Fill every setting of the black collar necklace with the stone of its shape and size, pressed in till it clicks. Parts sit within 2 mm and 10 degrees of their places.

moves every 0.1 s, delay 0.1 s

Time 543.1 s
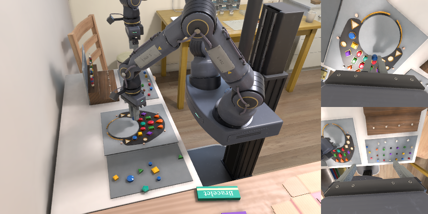C538 R472620501500600500475500597110e532543548 L472667451501600500431501573016e525558427

L489508521501495500500
L495508509501498500500
L499507502
L501504500
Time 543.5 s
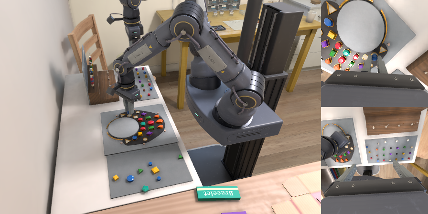C538 R472620501500600500475500597110e532543548 L467670459501600500427501568016e521561432

L502502499
hold
hold
hold
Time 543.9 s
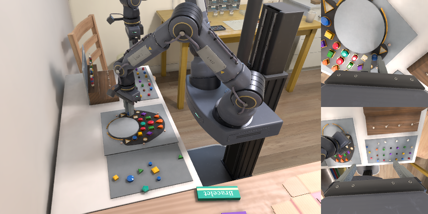C538 R472620501500600500475500597110e532543548 L468672459501600500427500568016e521562432

L501499500
hold
L501499499
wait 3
L501500499
L502501499500499500500
L502502499
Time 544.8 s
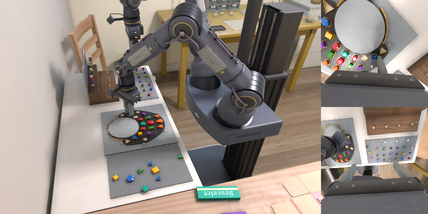C538 R472620501500600500475500597110e532543548 L468672458501600500426500568016e521562432

L501503500
L501506500
L501508500
L501512500
